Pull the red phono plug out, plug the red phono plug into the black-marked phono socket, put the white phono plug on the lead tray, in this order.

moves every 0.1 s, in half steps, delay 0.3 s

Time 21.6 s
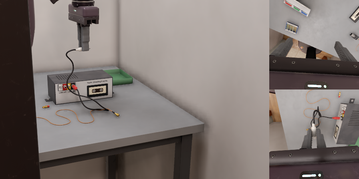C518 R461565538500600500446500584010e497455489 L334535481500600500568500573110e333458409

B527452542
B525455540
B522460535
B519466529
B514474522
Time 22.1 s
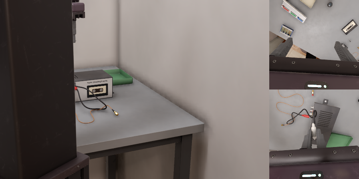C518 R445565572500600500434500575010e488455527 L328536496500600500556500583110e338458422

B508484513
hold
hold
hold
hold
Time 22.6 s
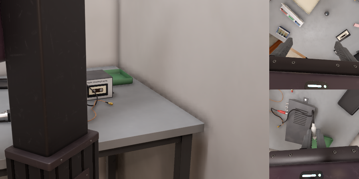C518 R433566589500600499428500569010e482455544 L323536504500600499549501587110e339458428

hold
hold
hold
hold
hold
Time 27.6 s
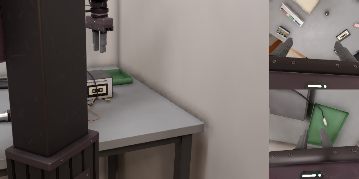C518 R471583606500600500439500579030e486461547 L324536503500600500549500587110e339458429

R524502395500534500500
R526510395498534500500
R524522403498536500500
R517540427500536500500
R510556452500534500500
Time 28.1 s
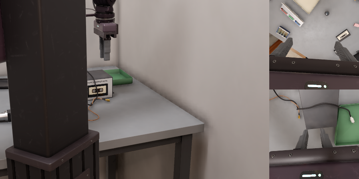C518 R477584578500600501468499595030e494454530 L323536503500600500549500587110e339458429

R505558474498526500500
R504548490500518500500
R500526496500510500500
hold
hold
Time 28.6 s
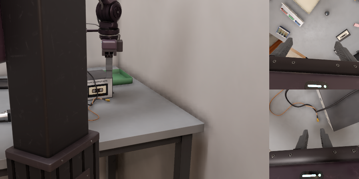C518 R481597563500600500497500600030e498461533 L324536503500600500549500587110e339458429

hold
R502516504500494500491
R500536512500490500500
R499548514500488500500
R500550512502488500500
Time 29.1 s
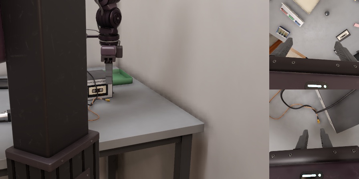C518 R481599563500600500500500600030e498462535 L323536503500600500549500587110e339458429

R498548506502490500500
R498542502502492500500
R500534500
R502524498500498500500
R500512498
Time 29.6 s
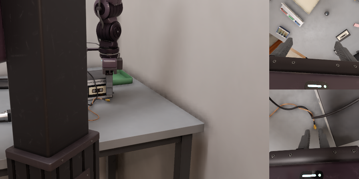C518 R480613567500600500489500599021e497473545 L323536503500600500549500587110e339458429

hold
hold
R502498498500500500478
hold
hold
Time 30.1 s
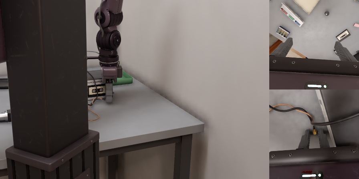C518 R480617567500600500488500599021e496476548 L323536503500600500549500587110e339458429

hold
hold
hold
R500496496
R500480488
R503468482
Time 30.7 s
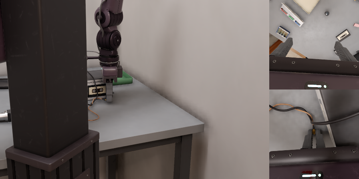C518 R480617567500600500488500599008e496476548 L323536503500600500549500587110e339458429

R503476486
R500490494
hold
hold
hold
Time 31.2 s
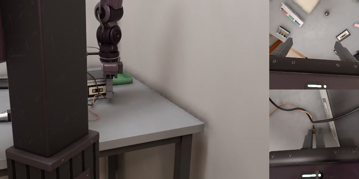C518 R481613564500600500488500599008e497472545 L323536503500600500549500587110e339458429

hold
hold
R501498480502516500500
R499498462502530500500
R498496452500536502500
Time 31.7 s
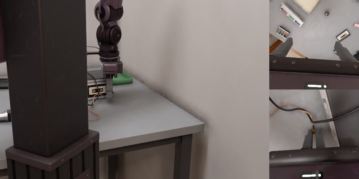C518 R481613565500600500488500599007e497472545 L323536503500600500549500587110e339458429

R498496448500536502500
R498496446500536500500
R498496446500536500500
R498498448500536500500
R500502448500534500500e512504488
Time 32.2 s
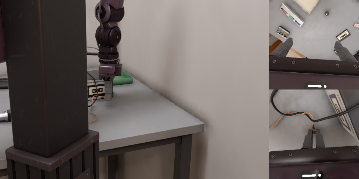C518 R480612554499600501517500599007e499470541 L323536503500600500549500587110e339458429

R500510454500534500500
R499516462500534500500
R499520476500526500500
R500520490500516500500
R500512498500508500500
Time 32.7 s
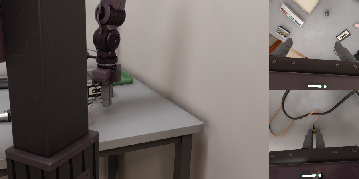C518 R480614541500600501548499587007e501472540 L323536503500600500549500587110e339458429

R500504498
hold
hold
hold
R510496496498500502500
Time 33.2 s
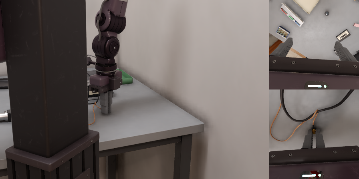C518 R480617539500600501558499582007e502475542 L323536503500600500549500587110e339458429

R520494495
R524498495
R522500495500502500516
R514500495
hold
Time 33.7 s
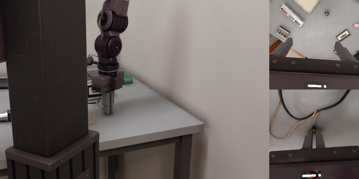C518 R482617539499600500558501582007e502474541 L323536503500600500549500587110e339458429

hold
hold
hold
R502494498
R502474498
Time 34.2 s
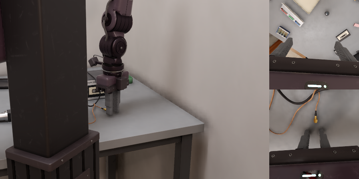C518 R485617539499600500559501581023e502473540 L323536503500600500549500587110e339458429

R500450498500500500526
R500426496
R502412496e464412453
R502412496e437410470
R500424496e424420485
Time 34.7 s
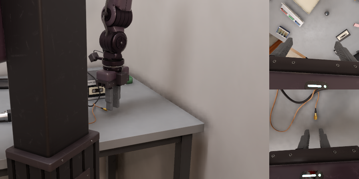C518 R485610539499600499559501581023e500463533 L324536503500600500549500587110e339458429

R498444498e424440501
R500460500e409458533
R502472500e408476549
R500486498e447492532
hold
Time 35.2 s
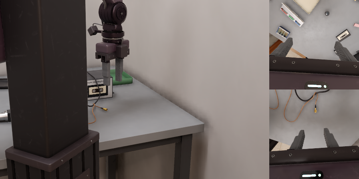C518 R485590539500600500559500581049e480444531 L323536503500600500549500587110e339458429

hold
R504498496502500500500
hold
hold
hold
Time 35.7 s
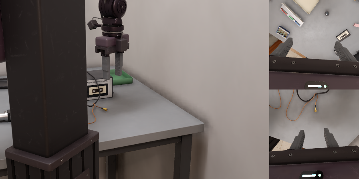C518 R485587539500600499559501581049e473443535 L324536503500600500549500587110e339458429

hold
hold
hold
hold
hold
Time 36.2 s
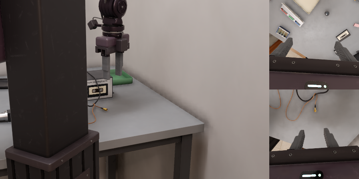C518 R485587539500600500559500581049e473443535 L323536503500600500549500587110e339458429

hold
hold
hold
hold
hold
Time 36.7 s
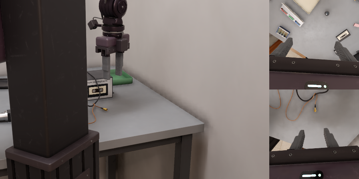C518 R485587539500600500559500581049e473443535 L323536503500600500549500587110e339458429

hold
hold
hold
hold
hold
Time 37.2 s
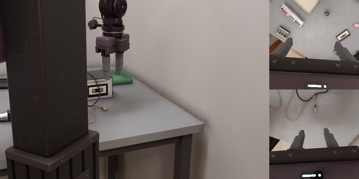C518 R485587539500600500559500581049e473443535 L323536503500600500549500587110e339458429

done
